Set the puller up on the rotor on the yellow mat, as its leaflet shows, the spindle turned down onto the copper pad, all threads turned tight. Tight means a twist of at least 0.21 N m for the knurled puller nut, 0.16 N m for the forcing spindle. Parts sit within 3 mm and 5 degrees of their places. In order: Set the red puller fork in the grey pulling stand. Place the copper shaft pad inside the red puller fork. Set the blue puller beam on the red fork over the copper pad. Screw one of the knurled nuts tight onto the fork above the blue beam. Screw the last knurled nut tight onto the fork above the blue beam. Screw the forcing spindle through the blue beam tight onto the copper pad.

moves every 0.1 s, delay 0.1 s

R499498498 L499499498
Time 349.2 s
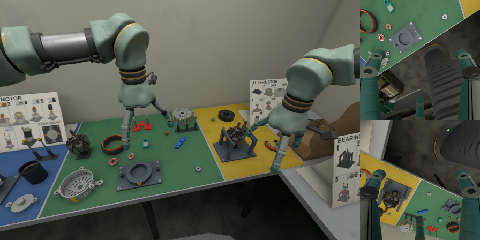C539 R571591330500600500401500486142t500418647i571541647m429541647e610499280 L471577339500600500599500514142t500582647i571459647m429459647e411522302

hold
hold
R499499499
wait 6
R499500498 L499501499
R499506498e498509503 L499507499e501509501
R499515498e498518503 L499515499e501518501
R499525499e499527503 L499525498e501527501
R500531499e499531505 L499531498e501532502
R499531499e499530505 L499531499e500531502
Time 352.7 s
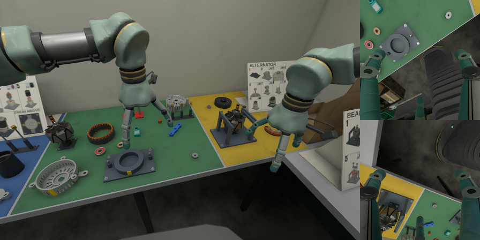C538 R571590330500600500401500486142t500418647i571541647m429541647e611500281 L471576339500600500599500514142t500582647i571459647m429459647e414522306

B532491434
B534491426
B537489421
B539489416
B540488414
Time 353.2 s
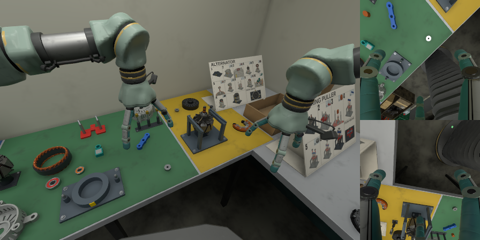C539 R571591330500600500401500486142t500418647i571541647m429541647e612499279 L472577339500600500599500514142t500582647i571459647m429459647e415522307

B540488414
B539488416
B537489420
B535490425
B532491433
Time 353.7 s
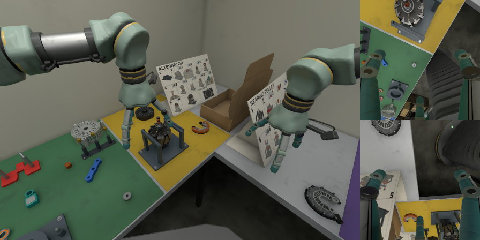C539 R571591329499600500401499486142t500418647i571541647m429541647e612499278 L472577338500600499599500514142t500582647i571459647m429459647e414521305

B528493441
B523494451
B518496462
B512497475
B506499487
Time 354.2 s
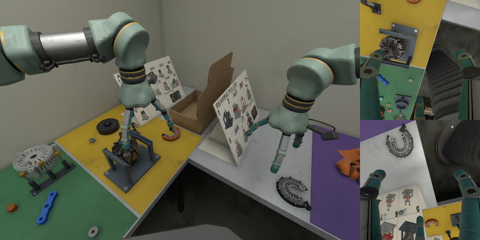C539 R570591329499600500401499486142t500418647i571541647m429541647e610499278 L471577338500600500599500514142t500582647i571459647m429459647e412521302

hold
hold
hold
hold
hold
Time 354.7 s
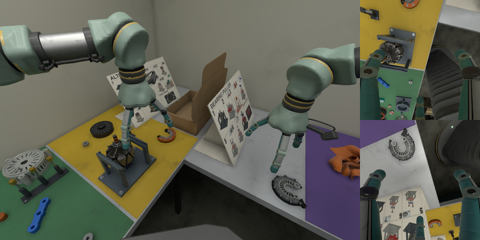C539 R571591330500600500401500486142t500418647i571541647m429541647e610499280 L471576339500600500599500514142t500582647i571459647m429459647e412522302

hold
hold
hold
L483501493500493500500t500498500i498501500m502501500
L466504487500485500500t500490500i491505500m509505500
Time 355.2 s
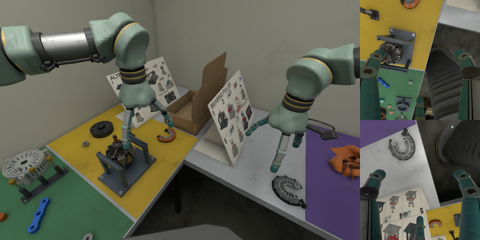C539 R571591330500600500401500486142t500418647i571541647m429541647e610499280 L471577339500600500599500514142t500582647i571459647m429459647e411522301

L447508482500475500500t500493502i495503502m505503502
L438509479500468500500t500486503i482510504m518510504
L434509478500462500500t500499499i497502499m503502499
L434509477500458500500i501499498m499499498
L435509477500454500500t500503498i504498497m496498497
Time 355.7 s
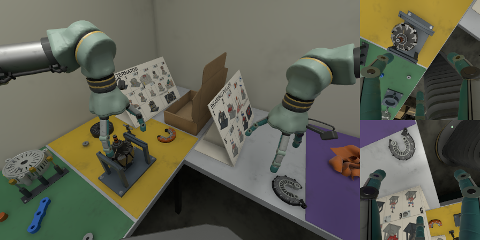C539 R571591330500600500401500486142t500418647i571541647m429541647e610499280 L449580332500600500585500553119t500570648i558467649m442467649e389526290

L435509477500451500500t500498500i497502500m503502500
L435509477500448500500t500484502i479512501m521512501
L435510477500446500500t500499500i501499500m499499500
L435510477499443501500t500503499
L435510477499441501500i511494498m489494498
